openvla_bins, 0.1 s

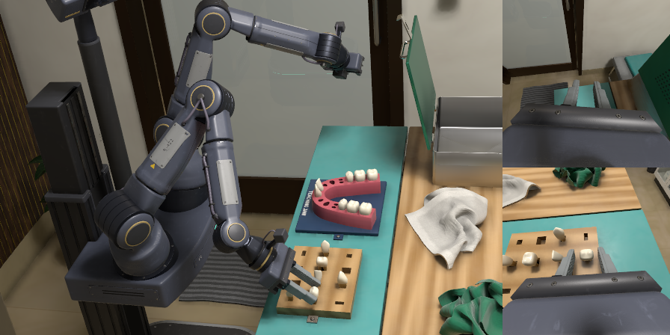R 137 276 1707, 81 56 14, -23 54 -81, 44. L 295 -281 2215, 42 15 89, 88 15 -44, 27. Base. Camera 1195, -12 -84 -52

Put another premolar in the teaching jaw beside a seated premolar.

128 128 127 128 129 128 101 128 128 128 128 128 128 62 128 128 128
